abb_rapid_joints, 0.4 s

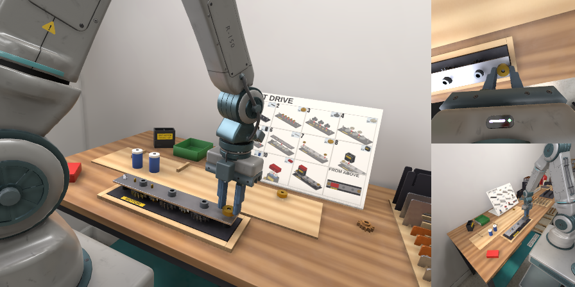R joints 18 20 -7 132 4 28 -20, 393 -153 916, 0 -1 -100, -14 -99 1, 27. Torso joints 532. Base. Camera -69 -311 1220, 87 38 -32, 43 -90 9
MoveAbsJ [18.3,19.7,-6.9,131.7,4.0,28.4,-20.1], vmax, fine, tool0;
g_MoveTo 27.2;
Set_torso [532.3];
Set_base [0.0,0.0,0.0];

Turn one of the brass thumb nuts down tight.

MoveAbsJ [13.1,20.0,-13.1,131.6,9.0,29.1,1.1], vmax, fine, tool0;
g_MoveTo 19.0;
